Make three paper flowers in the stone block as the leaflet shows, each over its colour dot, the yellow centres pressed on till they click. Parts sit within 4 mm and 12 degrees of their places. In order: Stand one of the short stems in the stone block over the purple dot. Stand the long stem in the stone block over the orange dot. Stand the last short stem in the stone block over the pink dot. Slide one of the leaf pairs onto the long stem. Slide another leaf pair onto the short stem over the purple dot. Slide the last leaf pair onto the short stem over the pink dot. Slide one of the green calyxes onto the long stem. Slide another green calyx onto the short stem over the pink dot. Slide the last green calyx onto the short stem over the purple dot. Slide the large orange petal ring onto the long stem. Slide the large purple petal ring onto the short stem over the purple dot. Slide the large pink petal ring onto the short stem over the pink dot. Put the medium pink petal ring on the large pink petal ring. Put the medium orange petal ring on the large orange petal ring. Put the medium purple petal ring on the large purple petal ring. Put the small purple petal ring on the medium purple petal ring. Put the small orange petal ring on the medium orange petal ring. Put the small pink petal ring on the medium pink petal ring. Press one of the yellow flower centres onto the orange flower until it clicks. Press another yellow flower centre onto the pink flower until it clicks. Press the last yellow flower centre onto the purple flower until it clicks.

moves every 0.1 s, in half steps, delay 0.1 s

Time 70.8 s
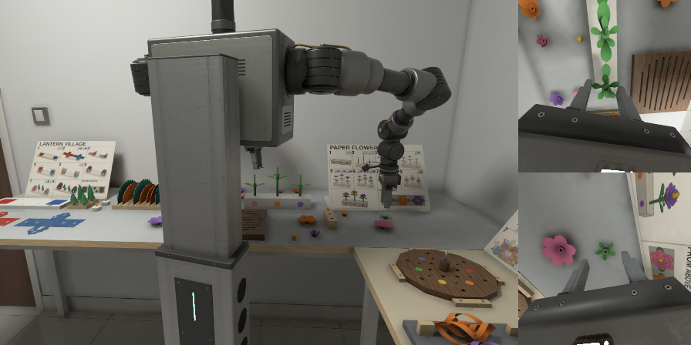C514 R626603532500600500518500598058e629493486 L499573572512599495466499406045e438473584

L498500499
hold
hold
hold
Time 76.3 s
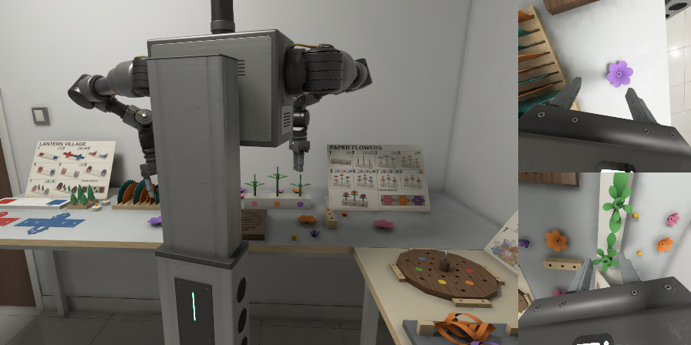C514 R542574564500600499475501597044e587480534 L403591531517598489447500415081e338492542

L490548469
L500534484
L503520495501500498500
L504510497
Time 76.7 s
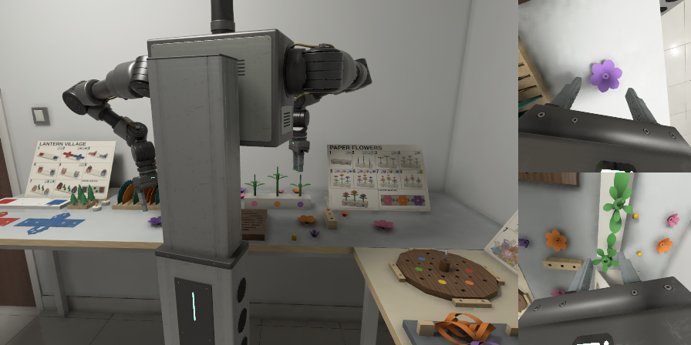C514 R542574564500600499475501597044e587480534 L401601523516598489445500416081e337497539

hold
hold
hold
hold
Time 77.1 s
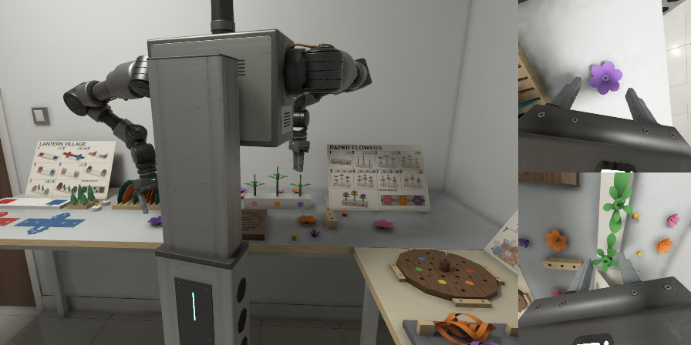C514 R542574564500600499475501597044e587480534 L401602523517598489445500416081e337498539

hold
R511504509
R521508516
R521514516
R515520511
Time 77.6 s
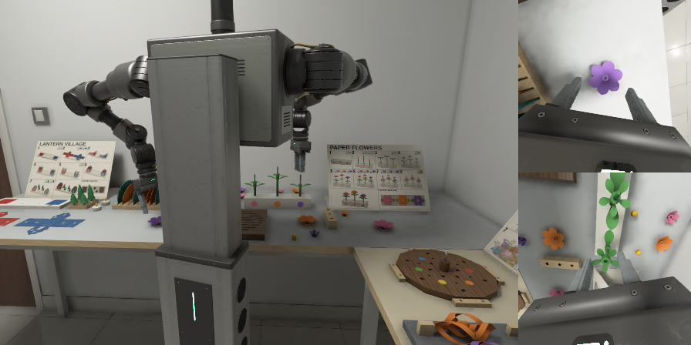C514 R544575566500600499474501597044e588480533 L401602523517598489445500416081e337498539

R507522504
R502522501
R500526500
R500532500
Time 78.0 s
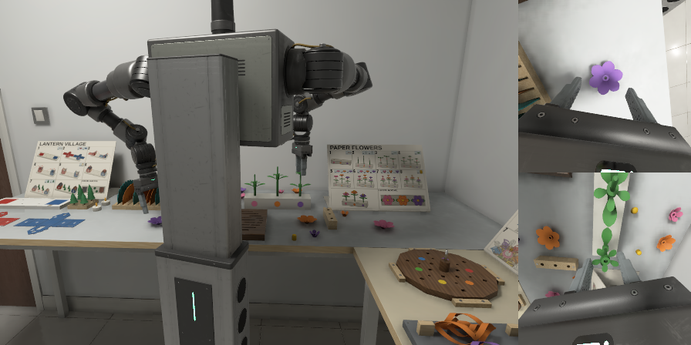C514 R546579567500600499474501597044e588483533 L401602523517598489445500416081e337498539

R500542500502500501500
R500548500
R500540500
R500524500e494512503
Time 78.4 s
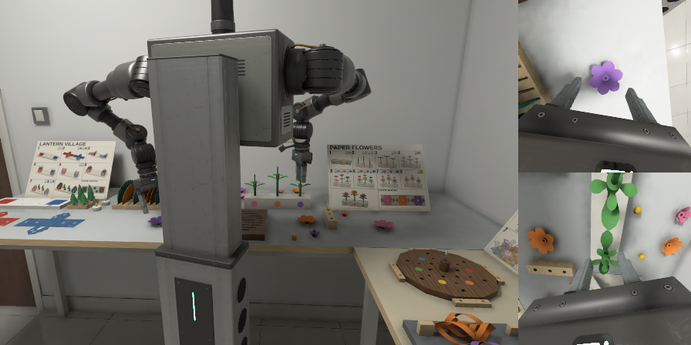C514 R546588567500600499475501597044e587488534 L401602523517598489445500416081e337498539

R500510500
hold
hold
hold
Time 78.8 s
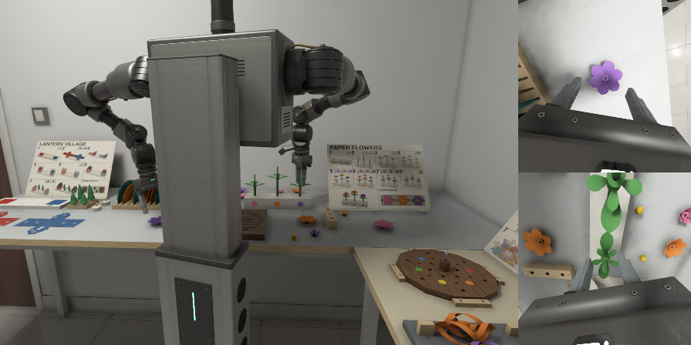C514 R546590567500600500475500597044e586490534 L401602523517598489445500416081e337498539

R501500498500500500513
hold
hold
hold
R500496500
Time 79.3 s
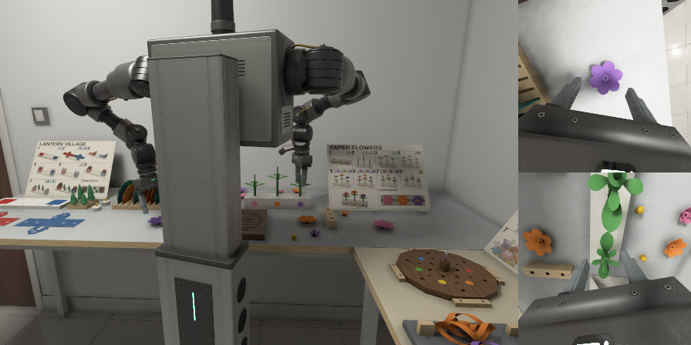C514 R546590567500600500474500597057e586490534 L401602523517598489445500416081e337498539

R500482500
R500462500500500500522
R504446497
R509438489500502500500
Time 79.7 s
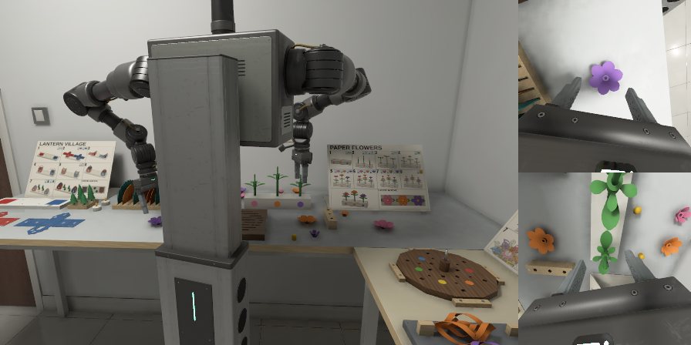C514 R546585567500600500474500597078e587488534 L401602523517598489445500416081e337498539

R526446466500508500500
R541460438500516500500
R544486410500520500500e569488451
R534508395500522500500e563504453
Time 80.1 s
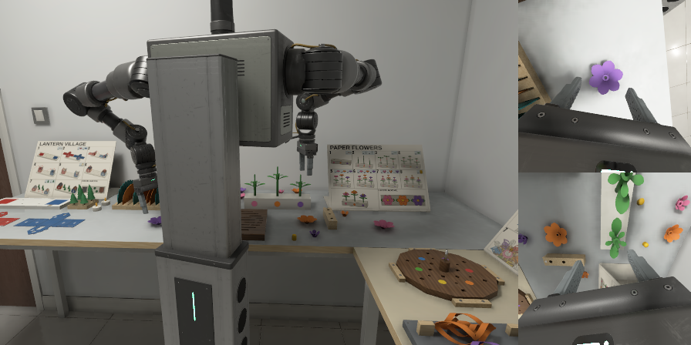C514 R551575559500600500481500598079e595481529 L401602523517598489445500416081e337498539

R510530389497524501500e542522466
R489546393497526501500e523544479
R472558399498526499500e506556494 L497500501
R467566404500524500500
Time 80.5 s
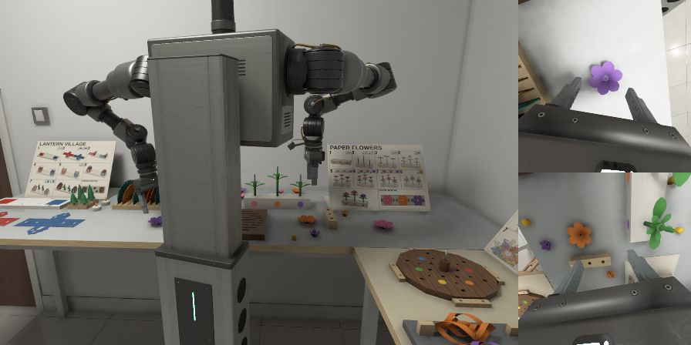C514 R552582538500600500498500600079e604484522 L401602523517598489445500416081e337498539

R472572420500522500500
R480572441500520500500
R489564466500516500500
R494552485500512500500
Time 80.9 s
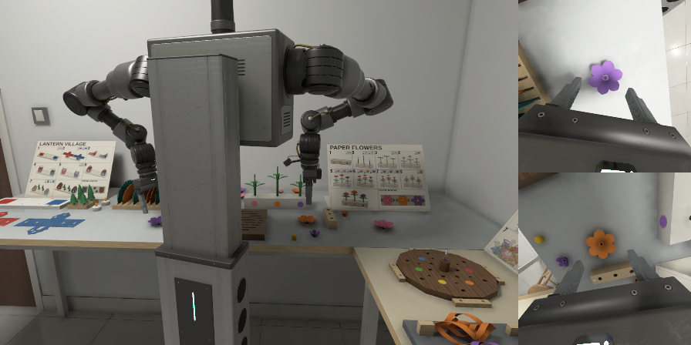C514 R547596524500600500513500599079e602499521 L401602523517598489445500416081e337498539

R497534496
R500518500500502500500
hold
hold
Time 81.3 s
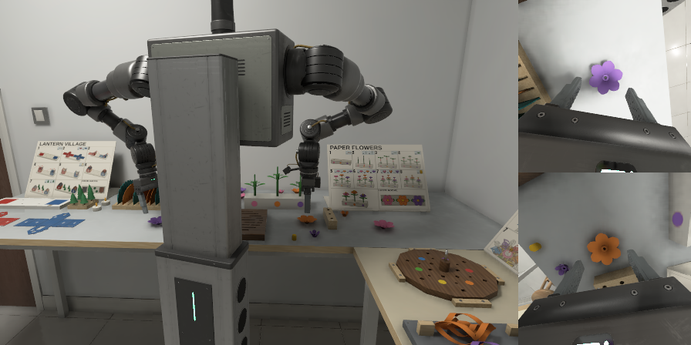C514 R547602523500600500517500599079e601505520 L401602523517598489445500416081e337498539

hold
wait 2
R500514500
R500530500500500500497
R501546498
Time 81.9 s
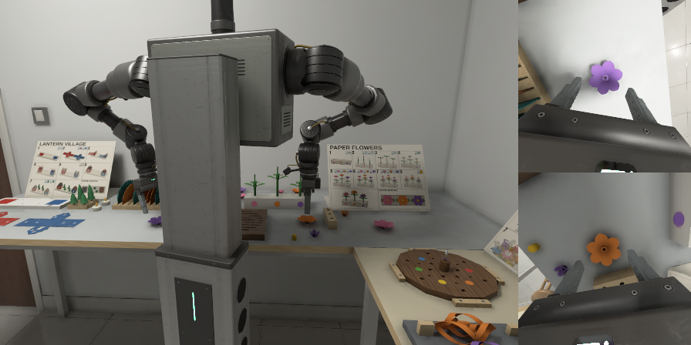C514 R547603523500600500517500599079e601506520 L401602523517598489445500416081e337498539

R502550501
R500544500500500500497e494526494
R500532500
R498518499500500500497
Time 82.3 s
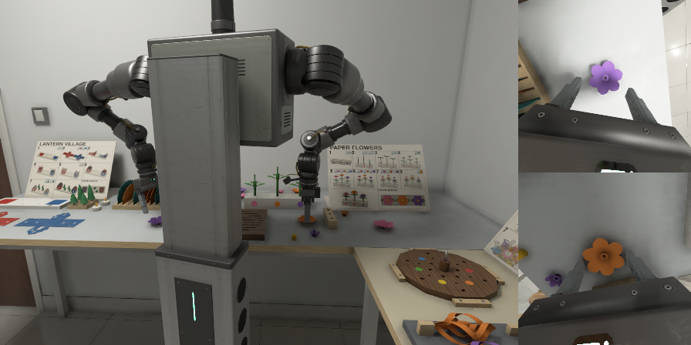C514 R547612523500600500517500599073e600513518 L401602523517598489445500416081e337498539

R500510500
R500504500502500501497
hold
R500500500500500500497
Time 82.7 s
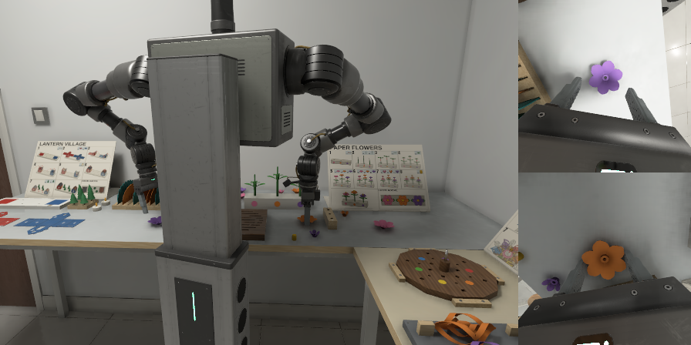C514 R547614523500600500517500599068e600514518 L401602523517598489445500416081e337497539

hold
hold
R500484500
R497464501
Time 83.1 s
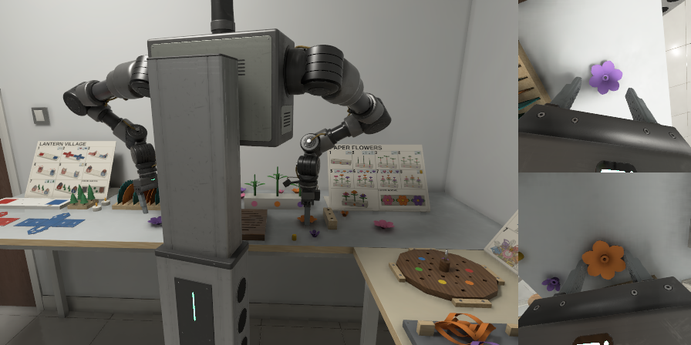C514 R547614523500600500517500599066e600514518 L401602523517598489445500416081e337498539

R483440509500498500500
R466424520500496500500
R447416532500494500500
R437418538498494499500e441438561
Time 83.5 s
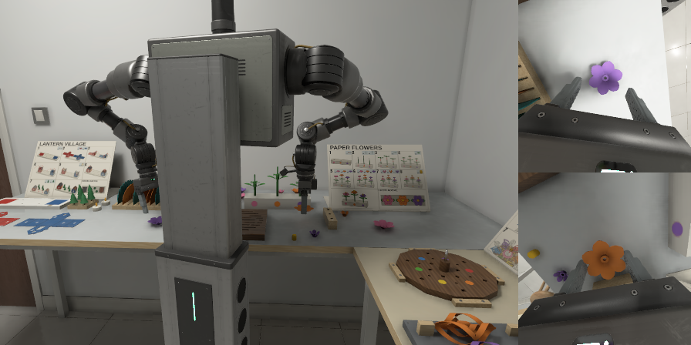C514 R543602525500600500515500599066e598508522 L401602523517598489445500416081e337498539

R429420545498494499500e428418567
R429424549498494499500e419412562 L500500500
R432426556498494499500e426414550
R436430561500494500500
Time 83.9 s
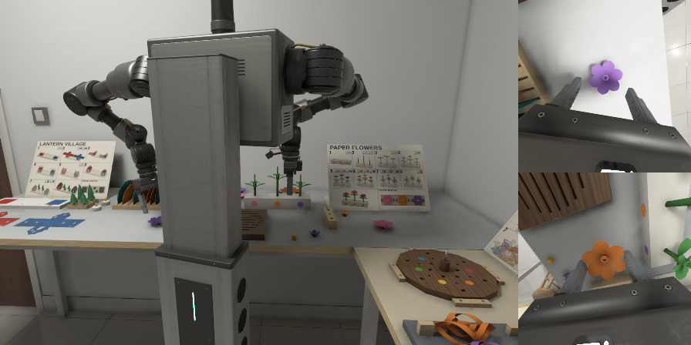C514 R529586534500600499511500599066e585493534 L401602523517598489445500416081e337498539

R443432569500494500500
R451434576
R460440579499496502500e448436515
R469446576499496502500e453430510
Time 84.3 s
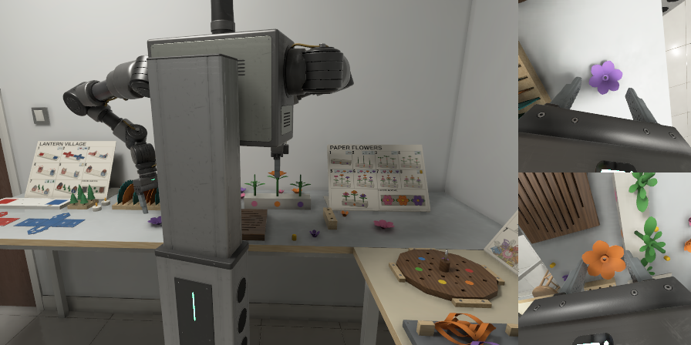C514 R518573548500600499508501600066e573480540 L401602523517598489445500416081e337498539

R479456566
R487466552
R494478536
R497486521
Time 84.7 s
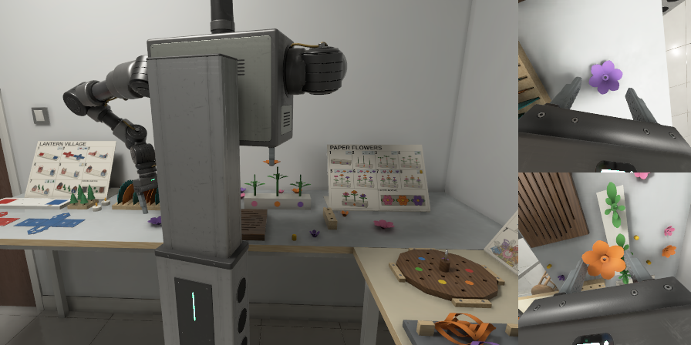C514 R514565561500600499506501600066e566470542 L401602523517598489445500416081e337498539

R498492512
R499496506
hold
hold
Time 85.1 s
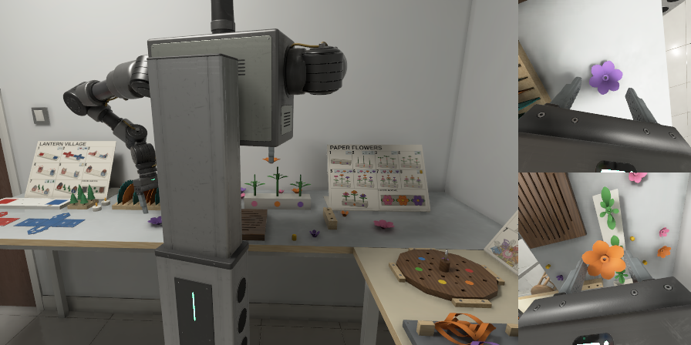C514 R513563563500600499506501600066e564468542 L401602523517598489445500416081e337498539

hold
hold
R500500500
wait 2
R514500512 L501514498
R528504523 L505528496500500500497
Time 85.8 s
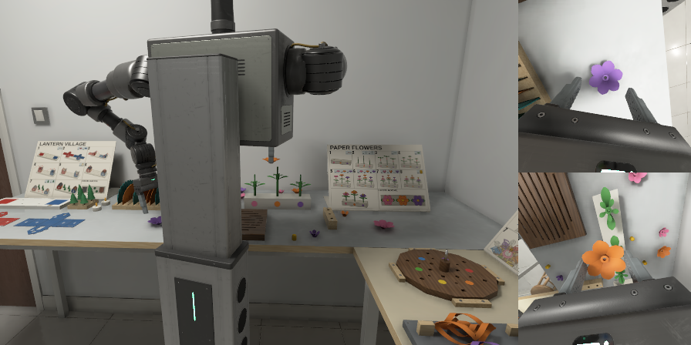C514 R514563563500600499506501600066e564468542 L401602523517598489445500416081e337498539

R538508530501500498500 L507542492
R534514529 L507548492498500499497
R523518520 L506544494
R511522509 L505532496500500500497
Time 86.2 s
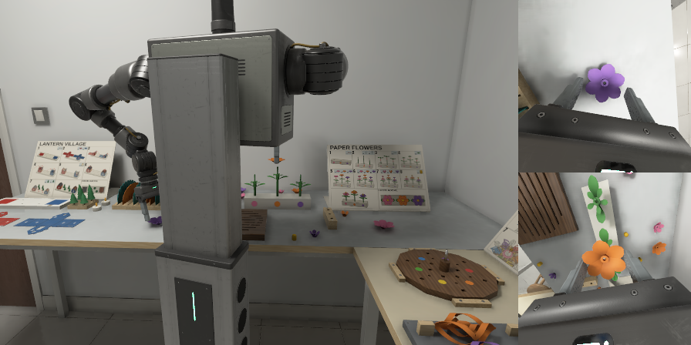C514 R520565569500600499506501600066e567469541 L402611522517598488445500416075e340502542

R503522502 L502518497
R500524500 L501508498500500500497
R501534498
R501542498 L502500501500500500497
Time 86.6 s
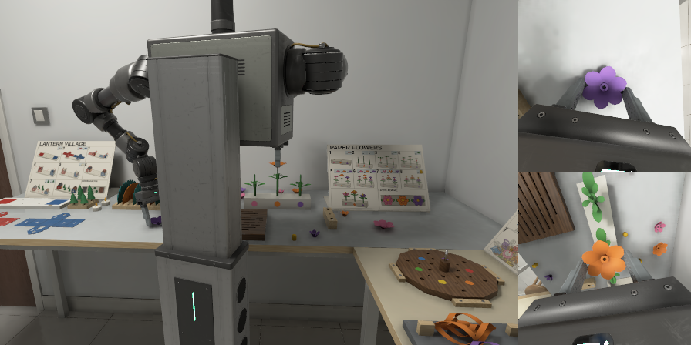C514 R521570569501600499506501600066e567473542 L402614521517598488445500416069e342506543

R500538500
R500526500
L500500500500500500497
hold
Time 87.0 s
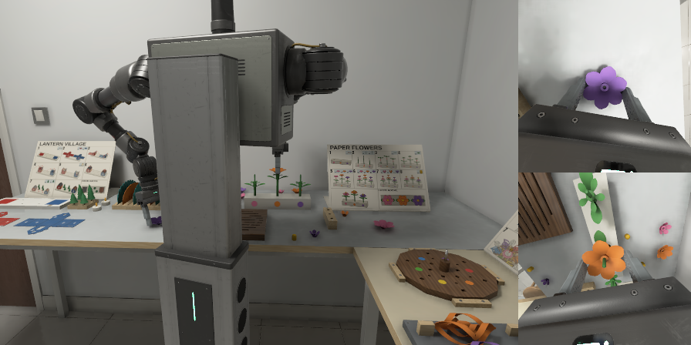C514 R521577569501600499506501600066e566478542 L402614521517598488445500416067e342506543

hold
R500500500500500500513
hold
hold
hold
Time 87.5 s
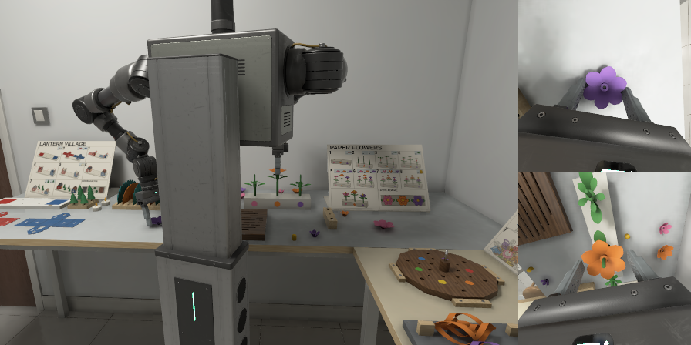C514 R521577569501600499506501600079e566478542 L402614521517598488445500416066e342506543

R500498500 L501498498
R500484500 L503486499
R501468498e504470497 L508470502
R513462493 L530458512500496500500
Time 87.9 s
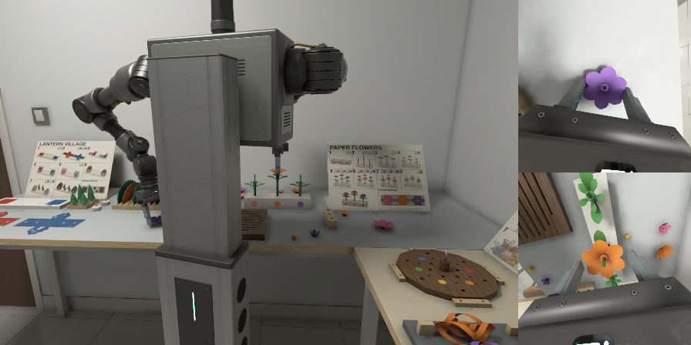C514 R521575569501600499506501600079e566478542 L403613521517598488445500416066e341506543

R527468485 L556452522500492500500
R553482470498496499500 L580450533500490500500
R578498459500494500500 L595450539500490500500e585506594
R593510449499492502500 L603450542500490500500
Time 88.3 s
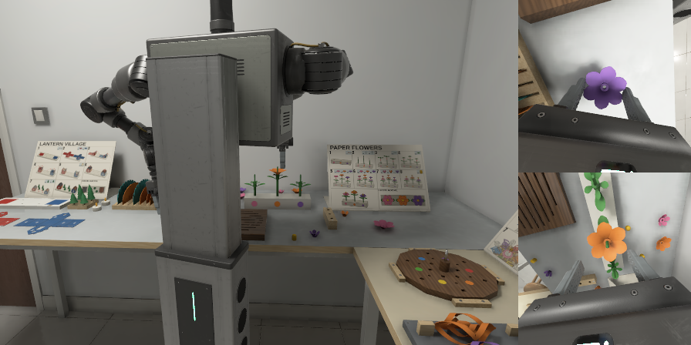C514 R528569565501600499505501600079e572472540 L414603526518598489450500414066e346505550

R597516442499492502500 L603450542499490502500
R597520437500490500500e590502450 L601452541499488502500
R592522435500490500500 L601452541500488500500
R588524433500490500500 L599452540500488500500
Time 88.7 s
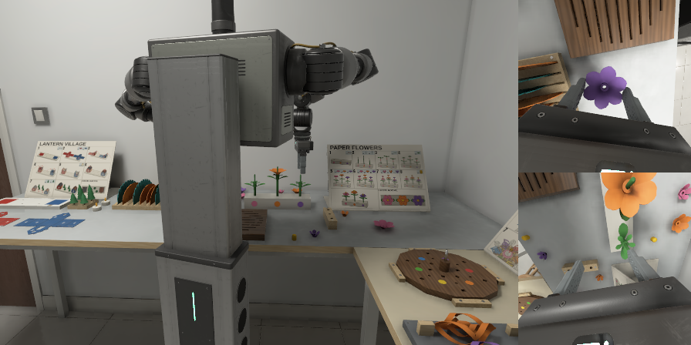C514 R547573554500600500498500600079e590472531 L435593535519598491456500410066e368503570

R586528429500490500500 L602450539500488500500
R584532428500490500500 L602452539499488502500
R586534429500490500500e570518432 L604450540500488500500
R587534432500490500500e571522423 L602450539500488500500
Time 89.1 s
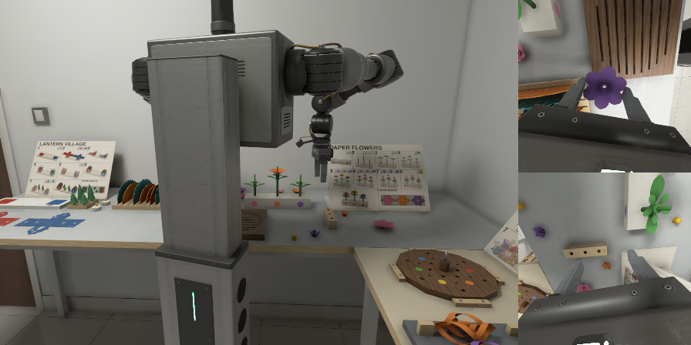C514 R564579540500600500492500600079e607476519 L455584543519598492464500407066e393495583

R586536433500492500500e573536410 L602450539500490500500
R586536436500492500500e568542403 L601452536500490500500e592444512
R593538440500490500500e562532402 L605452538500488500500e590448507
R595538445500490500500e552532399 L607456537500488500500e585452500
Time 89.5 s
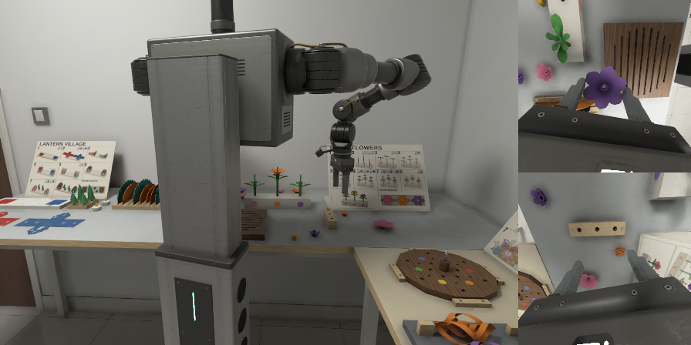C514 R581586527500600500485500599079e621482502 L475574550520598494471500404066e413484587

R597540446500490500500e548532394 L607460537501488498500
R597538449500492500500e538528400 L607466537501490498500
R595538453500490500500 L610470537500488500500
R588536458501492498500 L612476538500488500500
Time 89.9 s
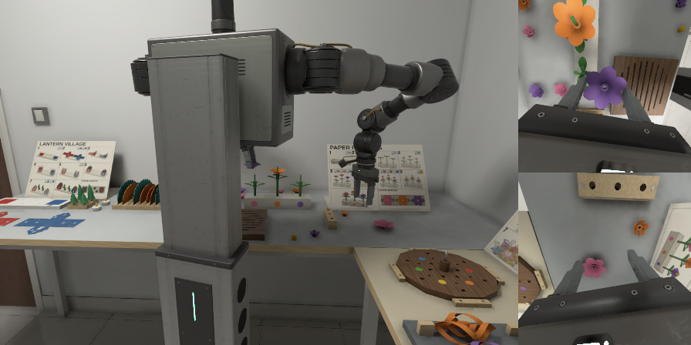C514 R600594517500600500479500598079e631487482 L496567558520598495478500402066e429476586

R575534464501492498500 L613482536501488498500
R556530474e509522452 L613490536501490498500
R539524483500496500500e504520468 L614492534501490498500
R521514491 L614498534501488498500
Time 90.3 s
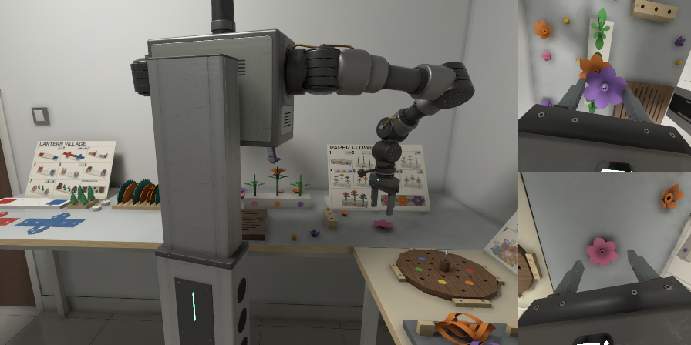C514 R614600511500600500474500597079e634491469 L519563565520598496486499401066e447474582

R509508496500498500500 L614504534501488498500
R503504499 L607512530500490500500
L600518526e596516444
L581528516503498499500
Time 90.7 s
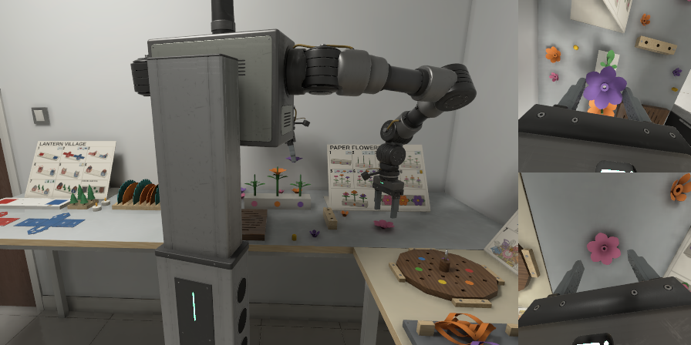C514 R616602510500600500473500596079e634492467 L541565571520598497493498400066e466476574

L556532506
L526532499
L505524496
L495516497
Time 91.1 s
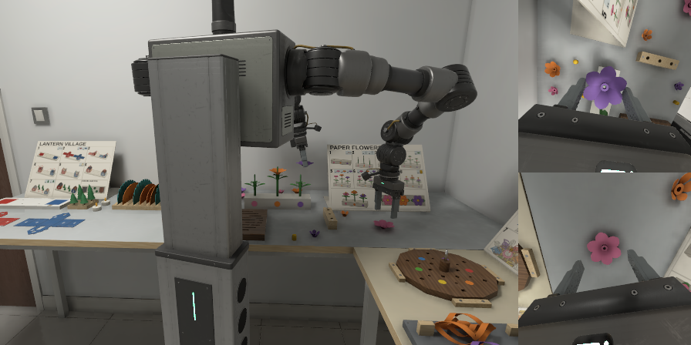C514 R616602510500600500473500596079e634492467 L551570572520598498493499400066e478481565

L494510499
hold
hold
hold
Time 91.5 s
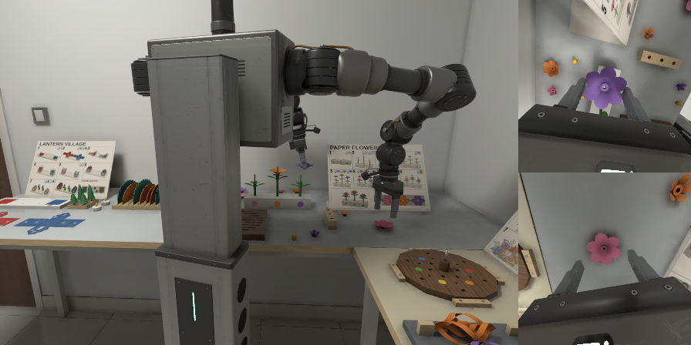C514 R616602510500600500473500596079e634492467 L550572572521598499494500400066e478482566

hold
hold
hold
R498514499 L490502490
R498528499500500500497 L479506481500498500500
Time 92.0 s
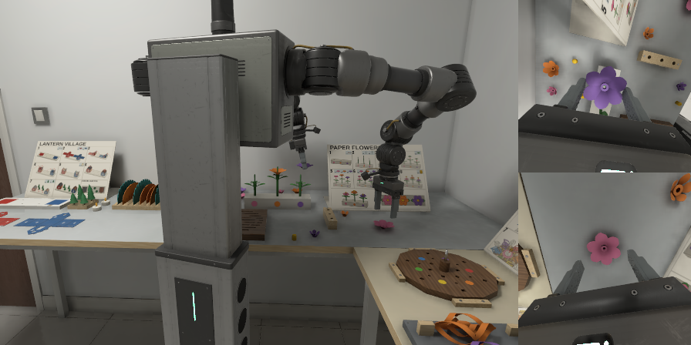C514 R616602510500600500473500596079e634492467 L550572572521598499494500400066e478482566

R498544499 L473512478
R498550499 L478516483
R498544499500500500497 L488520489
R500532500 L496520495
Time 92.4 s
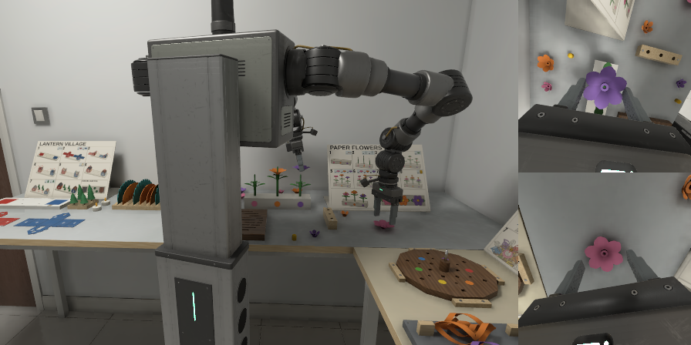C514 R616609510500600500473500596076e633497470 L546574568521598499494500400066e474484569

R502518501502500501497 L499522497
R501510498 L500526500
R500502500501500498497 L500534500
L497540501
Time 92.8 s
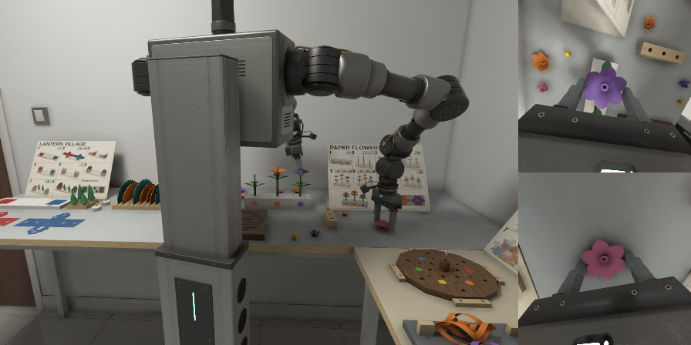C514 R616614510500600500473500596070e632499471 L545578567521598499494500400066e474487568

R497500501500500500497 L497534501
L500522500
R500500500 L501510498
hold
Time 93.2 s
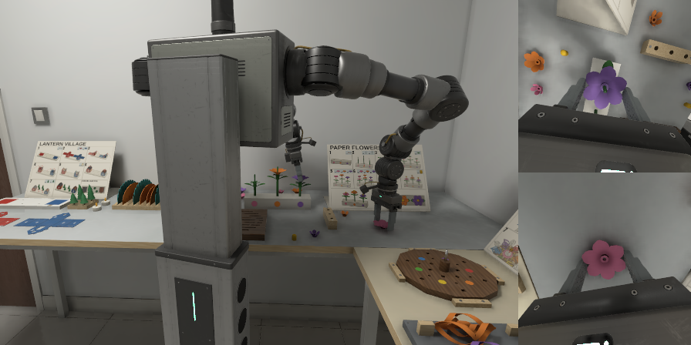C514 R616614510500600500473500596067e632500471 L545585567521598499494500400066e475492568

hold
hold
hold
L500500500500500500514
hold
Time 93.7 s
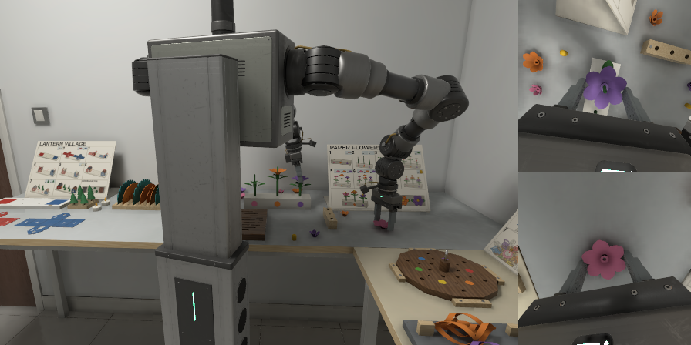C514 R616614510500600500473500596066e632500471 L545585567521598499494500400066e475492567

hold
hold
R498492499 L500490500
R497478501 L500474500e501476503
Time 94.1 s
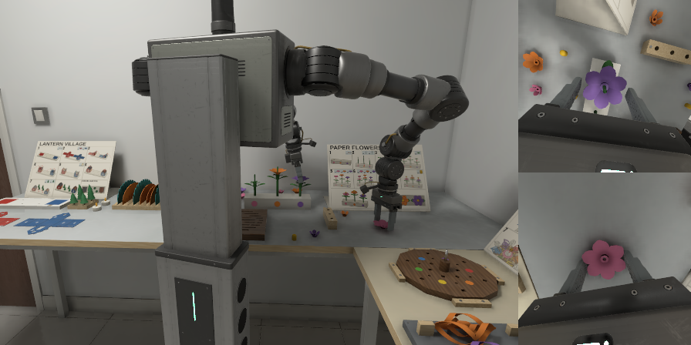C514 R616614510500600500473500596066e632500471 L545585567521598499494500400080e475492567

R481466505 L495450502500506500497e492456509
R454464513 L486428501500514500500
R426466521e493490537 L466422504500522500500
R404466529500504500500e486492558 L439432507498528499497
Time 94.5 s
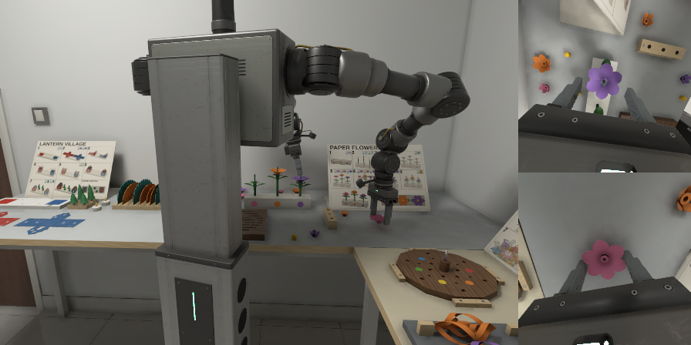C514 R610608511500600500473500596066e633497471 L544575567521598498488500401077e473485569

R392468533498506499500 L413454513498530499500
R387470533498508499500 L394476516499532502497
R387472533500508500500 L387496517499534502500
R388474531500508500500 L385510518499536502497e401488538
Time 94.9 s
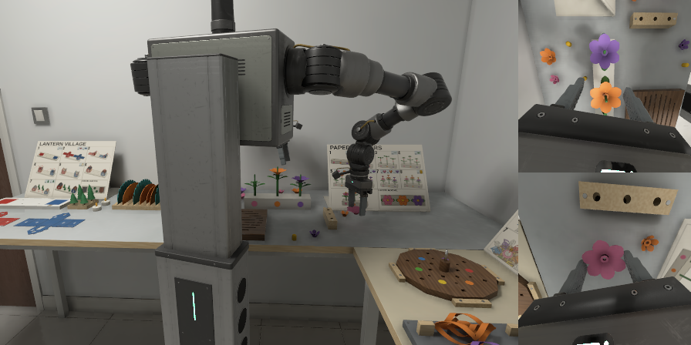C514 R589602518500600500477500597066e629497484 L527567570520598493468500405071e458475578

R389474530500508500500 L386524519500536500500e404496531
R389472530500508500500 L391532523500534500497e410504525
R388470531500510500500 L396542531499534502500e423512519
R388468531499510502500 L404550540499534502497e429522515
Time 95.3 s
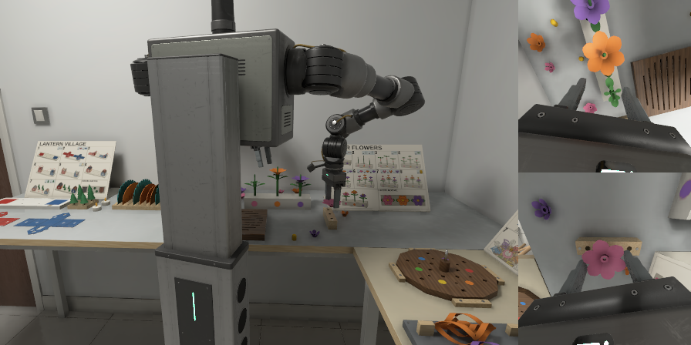C514 R567597523501600500483500599066e619498503 L505571574518598489446500416065e440474584

R388468531499508502500 L414556551500534500500e441524511
R391466531500508500500 L423556564500534500500e458520506
R390464532500508500500e397476589 L429556573500536500500
R394462537498508499500e396454584 L435556576500534500500
